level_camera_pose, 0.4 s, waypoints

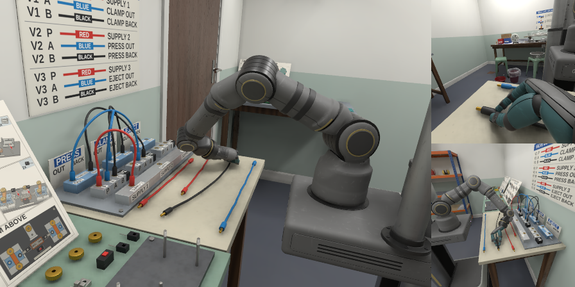R 82 392 1017, 22 64 74, 97 -3 -26, 0, tips 15 29 105, 14 47 106, 6 36 62. Base. Camera 402, 2 31 95, 100 -7 0
R520598504522564574597497474000t500500500i500500500m500500500 B500500500

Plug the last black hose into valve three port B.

R522588512521567572596502471000t499515495i503483493m500500495
